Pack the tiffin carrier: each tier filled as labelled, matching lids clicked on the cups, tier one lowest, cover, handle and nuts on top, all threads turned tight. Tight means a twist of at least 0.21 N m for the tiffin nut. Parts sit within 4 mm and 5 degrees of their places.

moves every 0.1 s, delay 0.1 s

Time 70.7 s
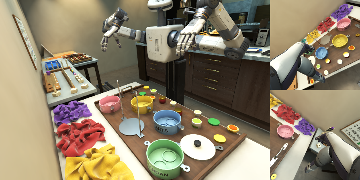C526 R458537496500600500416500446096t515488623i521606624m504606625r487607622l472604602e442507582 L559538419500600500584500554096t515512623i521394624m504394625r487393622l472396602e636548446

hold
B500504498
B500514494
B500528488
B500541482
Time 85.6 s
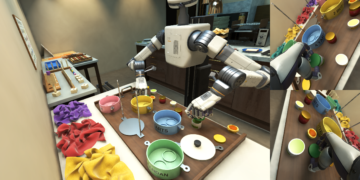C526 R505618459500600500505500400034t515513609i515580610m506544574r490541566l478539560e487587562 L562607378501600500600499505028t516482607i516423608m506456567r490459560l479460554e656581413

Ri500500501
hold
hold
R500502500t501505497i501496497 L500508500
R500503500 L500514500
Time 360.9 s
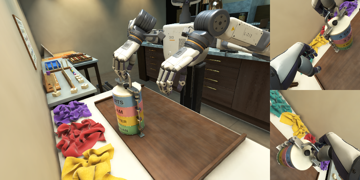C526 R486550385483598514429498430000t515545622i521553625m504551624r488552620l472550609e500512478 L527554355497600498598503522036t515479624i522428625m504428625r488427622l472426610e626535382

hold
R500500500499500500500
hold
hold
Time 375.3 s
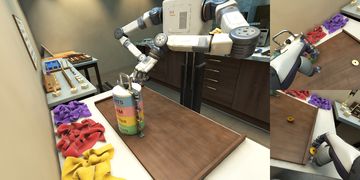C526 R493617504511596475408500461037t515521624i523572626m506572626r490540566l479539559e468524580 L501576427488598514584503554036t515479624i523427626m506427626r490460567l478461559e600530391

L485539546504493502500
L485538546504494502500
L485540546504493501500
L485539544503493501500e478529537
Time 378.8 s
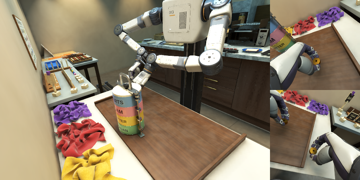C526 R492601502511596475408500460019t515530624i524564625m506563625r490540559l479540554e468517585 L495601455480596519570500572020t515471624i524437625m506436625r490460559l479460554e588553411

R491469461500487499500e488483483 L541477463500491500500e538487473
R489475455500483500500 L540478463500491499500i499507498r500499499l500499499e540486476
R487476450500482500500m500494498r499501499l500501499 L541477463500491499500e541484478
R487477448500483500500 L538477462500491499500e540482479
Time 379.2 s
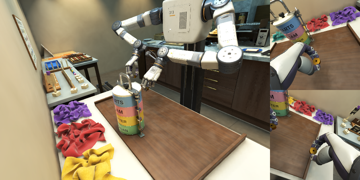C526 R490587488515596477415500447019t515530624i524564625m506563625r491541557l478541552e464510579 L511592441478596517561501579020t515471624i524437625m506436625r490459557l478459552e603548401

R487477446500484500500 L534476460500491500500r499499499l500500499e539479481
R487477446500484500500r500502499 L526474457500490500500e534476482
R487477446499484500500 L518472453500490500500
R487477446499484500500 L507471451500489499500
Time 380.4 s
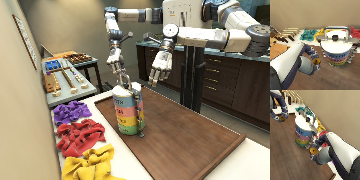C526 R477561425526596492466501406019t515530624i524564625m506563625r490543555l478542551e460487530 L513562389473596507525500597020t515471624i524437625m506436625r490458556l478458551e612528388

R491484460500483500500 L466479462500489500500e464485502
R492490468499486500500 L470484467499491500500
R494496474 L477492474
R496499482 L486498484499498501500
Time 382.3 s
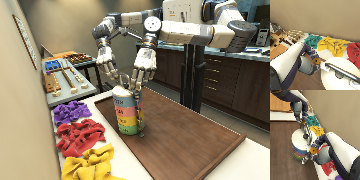C526 R472555403527596497488500401019t515530624i524564625m506563625r490543555l478542551e466496510 L497555370472596502511501599020t515471624i524437625m506436625r490458556l478458551e595523389

R500508500 L500508500
R500508500 L500508500
R500506500t503515496i498490497m500495498 L501507500
hold
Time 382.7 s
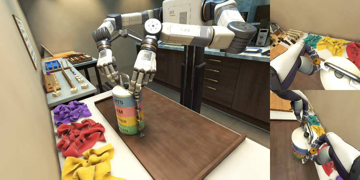C526 R473558404527596497488500401019t514530624i524564625m506563625r490543555l478542551e466498510 L496556370472596503512500599020t515471624i524437625m506436625r490458556l478458551e595524389

hold
hold
L500502500
L500499500
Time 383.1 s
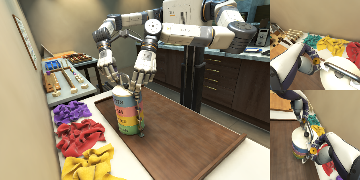C526 R473558404527596497489500401019t515529624i524564625m506563625r490543555l478542551e466498510 L496556370472596503512500599019t515471624i524437625m506437625r490458556l478458551e595524389

R499500499501500500500 L500499500
hold
R500500500 L500500500
L500501500
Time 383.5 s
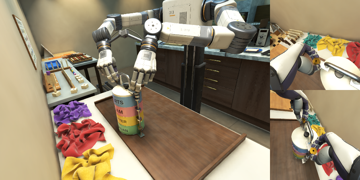C526 R472558404527596497489501401019t515529624i524564625m506563625r490543555l478542551e466498510 L496556370472596503512500599020t515471624i524437625m506436625r490458556l478458551e595524389

L500502500
L500503500
L500505500
Rm500496499 L500507500
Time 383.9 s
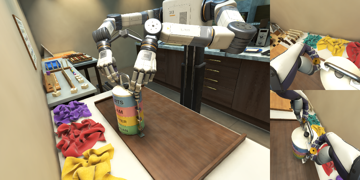C526 R472558404527596497489501401019t515529624i524564625m506563625r490543555l478542551e466498510 L496556370472596503512500599019t515471624i524437625m506436625r490458556l478458551e595524389

hold
hold
hold
L500503499
L500501499
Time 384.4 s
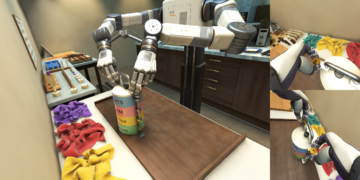C526 R473558404527596497489500401019t515530624i524564625m506563625r490543555l478542551e466498510 L496557370472596503512500599019t515471624i524438625m506437625r490458556l478458551e595524389

hold
hold
hold
L501502499
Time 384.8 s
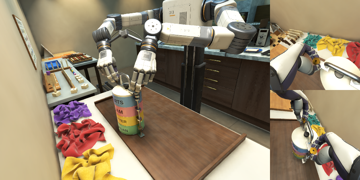C526 R473558404527596497489500401019t515530624i524564625m506563625r490543555l478542551e466498510 L496557369472596503512500599019t515471624i524438625m506437625r490458556l478458551e595524389

hold
hold
L500503499
L500504499
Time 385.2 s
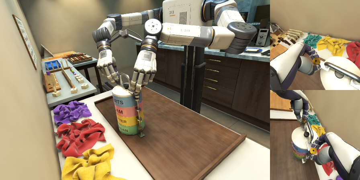C526 R473558404527596497489500401019t515530624i524564625m506563625r490543555l478542551e466498510 L496557369472596503512500599019t515471624i524438625m506437625r490458556l478458551e595524389

L500505499
L500503500
hold
L500501500
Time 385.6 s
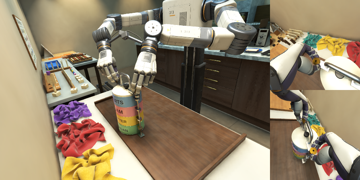C526 R473558404527596497489501401019t515530624i524564625m506563625r490543555l478542551e466498510 L496558369472596503512500599019t515471624i524438625m506436625r490458556l478458551e596525389

hold
hold
Rt501515496
Lt500485496i498508498m500507498r500499500
L499501501
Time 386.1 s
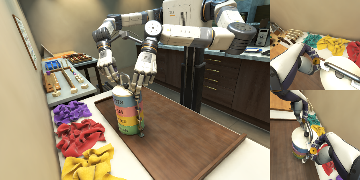C526 R473558404527596497489501401019t515529624i524564625m506563625r490543555l478542551e466498510 L497558369472596503512500599019t515471624i524438625m506436625r490458556l478458551e596525389

hold
hold
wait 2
R500501500500501500500 L501501500500501500500
R501501500500504500500 L501501499500504500500
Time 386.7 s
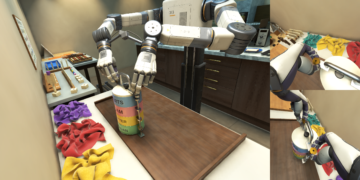C526 R473558404527596497489501401019t515529624i524564625m506563625r490543555l478542551e466498510 L496558369472596503512500599019t515471624i524437626m507436625r490457556l478458551e595525389

R501501500500513500500e499481503 L501501499500516499500e514495494
R501501501500523500500 L501501498500528499500
R501501501500529500500e506454496 L501501498500535500500
R502501501500530500500e510457491 L501501498500536501500
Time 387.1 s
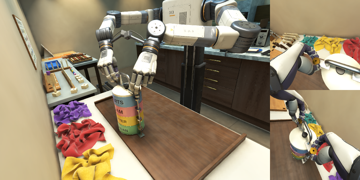C526 R473558404526596493473500404019t514530624i524564625m506563625r490543555l478542551e466492511 L497558369475596508530500595019t515471624i524437626m507436625r490457556l478458551e600523388

R502501501501530500500e509474490 L500501498500536501500
R502502501501531500500e503498495 L499501498500537500500e509491495
R501502501500534500500t504515496e502508493 L499501498501540500500
R502501501499537500500 L499501498501543500500
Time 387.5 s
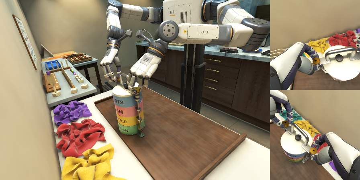C526 R473558404521596484438501422019t513530624i524564625m506564625r490543555l478542551e469481508 L497558369481596519571500571019t515471624i524437626m507436626r490457556l478458551e606521386

R502501500500538500500 L499501498500545500500
R503501499500539500500e516501474 L498501498500546500500
R502501499500537500500 L498501498500545500500
R502501499500537500500e521502471 L498502498501544500500
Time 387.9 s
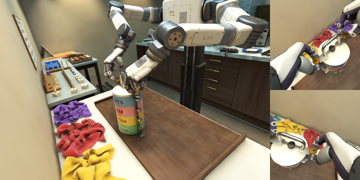C526 R473558404511596475408500461019t514530624i524564625m506564625r490543555l478542551e473482502 L497558369495596527598499520019t515471624i524437626m507436626r490457556l478458551e599519387

R502501499500528500500 L499502499501533501500
R502501499501515500500 L499500500500518501500
hold
hold
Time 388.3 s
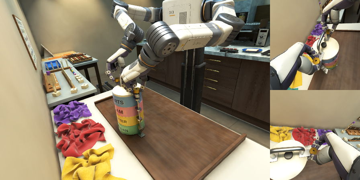C526 R473558404500596473400499496019t514530624i524564625m506563625r490543555l478542551e479483493 L496558369507596527597500476019t515471624i524437626m507436626r490457556l478458551e584516391

Rt504514496 L501499499500499500500t500487496
R500501499499499500500t502507499i499495499m500498500 L501499499500498500500t500494499i499504499m500504499
R500502498499495499500t500499500i500501500m500501500 L502499499500494500500t500501500i500499500m500499500
R499502498500483499500t500498500i500503500m500502500 L503499499500480499500t500502500i500498500m500498500
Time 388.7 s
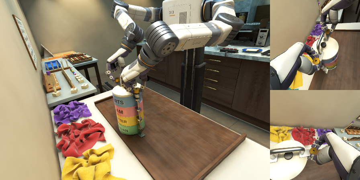C526 R473558404501596473400500497019t514530624i524564625m506564625r490543555l478542551e479483493 L496558369507596527597500476020t515471624i524437626m507436626r490457556l478458551e584516391

R499502499500470500500t500497500i500504500m500504500e483497523 L503500499500465499500t500504500i500496500m500496500
R499500499500463500500 L504500500500456500500
R499499500499462500500i500501500m500501500 L504500501500454501500t500501500
R498499500499463500500m500501500r500499501l500499501e485502525 L503500503500456501500e529513497
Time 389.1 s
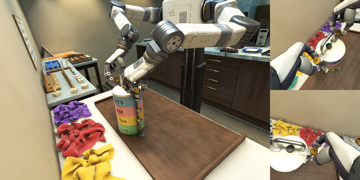C526 R473559403510596475407500464026t514526624i524568625m506567625r490543555l478542551e473483500 L497558368498596527599499514028t515475624i524432626m507432626r490457556l478458551e598519387

R497501500500464499500t501499500r500499502l500500503e489500519 L501500503500457501500e514523504
R497500499500465499500e493500514 L500500502500457501500i499501499e501532511
R498500499500466500500r500499506l501498504 L500500500500458501500e492529513
R499499499499467500500r500499504l500499503 L501500501500461500500
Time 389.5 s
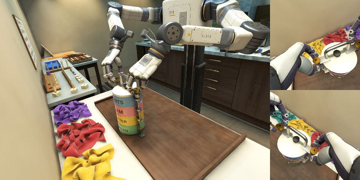C526 R473559404521596483434501425028t514526624i524568625m506568625r490542557l478542553e469483508 L497558369482596520575500566028t515474624i524432626m507431626r490457556l478458551e605526388

R498499498499469500500l501497504 L501500501500463500500i500501500
R498500498499469500500r500500502e494545505 L500500502500463499500
R499501499500468500500r500500502l501499503 L499501502500462499500
R499502500500471500500r500500502 L499500502500467499500
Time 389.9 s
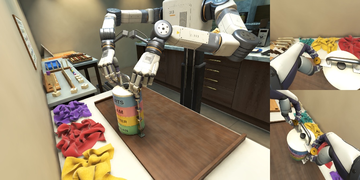C526 R473558403527596492471500404028t515525624i524568625m506568625r490541562l478539557e466494511 L497558369474596509532500595028t515474624i523432626m507431626r490457556l478458551e599533392

R500500499499482500500r500500502 L499500501500480500500
R501500500r500500502
Li500498500r500501501l500501501
Rr500500502 Lr500500503
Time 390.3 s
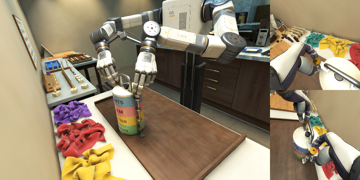C526 R473559403528596499497500400028t515525624i524568625m506568625r490541564l479539559e467503509 L497558369472596501503500600027t515474624i523433626m507431626r490457556l478458551e592534394

Rt500503500i500497500m500496500r500499501 Lt500497500i500504500m499505499r500503510l501502509
R499501500500501501500t500505500i500495500m500495500 L499500500500501499500t500496500i500506500m499507499r500502509
R500500500501503501500m500495500 L499500500500503499500t500496500
R501500501501512501500t500499500i500495500m500494500 L500500499500515500500t500501500i500501499m500502500
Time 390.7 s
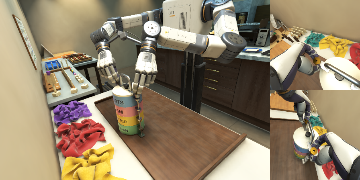C526 R473558403528596499497500400024t515527624i524566625m506566626r490540566l479539559e467503509 L497558369473596501503500600023t515472624i524434626m506434625r490460564l478461558e592534394

R501500502500524501500t501503499i500499499m500498499 L500500499501528500500t501495499i500504499m500501499e524494490
R501500502500531500500t502510498i499497499m500496498r500500498l500500499 L501500498501537500500t501489497i499506498m500504498r500500497l500500497
R502500503500533500500t502517495i499495498m500494496r500500497l501500497e499471505 L500499498500539500500t501483495i499508498m500507497l501500497
R502500503500533500500t502514497e500488501 L500499498500539501500i499508498
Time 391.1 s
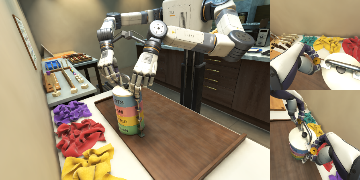C526 R473559403526596493471500404022t515527624i524564625m506564626r490540566l479539559e466495511 L497558369475596510533499594021t516472624i524435625m506435625r490460566l479461559e599532392

R502500502500535500500t501510498i499495499r500500497e501500498 L499499498500541501500i499509498r500500497l501499498
R501500501500538500500t501510498i499494499m499491497r500500497l500500498 L499499498500545501500t499486496m500508497l501500498e505487493
R502499501499541500500t502512496i498493498m499490496l500500498 L499499498500548500500r500500497l500500498
R502499501499542500500t502514496r500500497l500500498 L498499498501548500500r500500497l500500498
